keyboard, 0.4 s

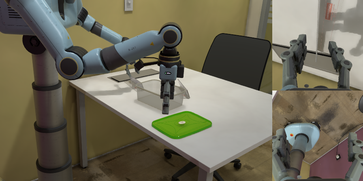R 104 370 853, 0 100 0, -14 0 -99, 104. L -6 554 1806, 24 91 34, -84 38 -39, 45. Camera 647, 1 35 94, 100 -2 0

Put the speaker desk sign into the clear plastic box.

R> d1 f5 L> a1 f5 s1
